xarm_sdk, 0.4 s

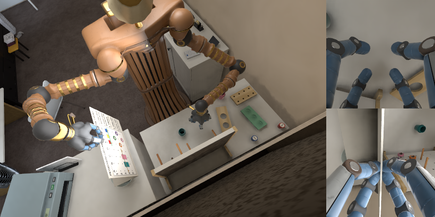R 440 -496 1351, 1 22 -98, 75 65 15, 3, tips 0 -11 179, 12 0 178, 0 12 178, -11 -1 178. L 501 104 870, -1 0 -100, -90 44 1, 59, tips 0 39 178, 39 0 179, 0 -39 179, -39 0 179. Base. Camera 854 -187 2141, -43 7 -90, 48 86 -17
right.set_servo_cartesian([439.8, -496.2, 1350.9, 171.2, -8.8, 132.3])
right.set_gripper_position(12)
right.move_thumb(0.0, -10.7, 178.6)
right.move_index(12.4, 0.1, 178.3)
right.move_middle(0.4, 11.7, 178.5)
right.move_ring(-10.8, -0.5, 178.2)
left.set_servo_cartesian([500.8, 104.2, 870.1, 179.6, -0.3, -116.1])
left.set_gripper_position(255)
left.move_thumb(0.0, 39.3, 178.5)
left.move_index(39.1, -0.1, 179.1)
left.move_middle(-0.3, -38.8, 178.8)
left.move_ring(-38.9, -0.2, 178.9)
base.move(0.0, 0.0, 0.0)

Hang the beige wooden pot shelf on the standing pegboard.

right.set_servo_cartesian([439.7, -496.1, 1351.6, 171.3, -8.8, 132.3])
right.set_gripper_position(0)
right.move_thumb(1.0, 5.1, 169.3)
right.move_index(-7.6, -11.0, 165.3)
right.move_middle(-10.5, -6.4, 166.5)
right.move_ring(10.6, 4.6, 163.8)
left.set_servo_cartesian([534.1, 197.4, 848.2, 179.5, 0.4, -90.6])
left.set_gripper_position(250)
left.move_thumb(0.0, 38.3, 178.5)
left.move_index(39.0, -0.1, 178.6)
left.move_middle(-0.3, -39.3, 178.8)
left.move_ring(-39.1, -0.2, 178.4)
base.move(0.1, 0.0, 0.0)
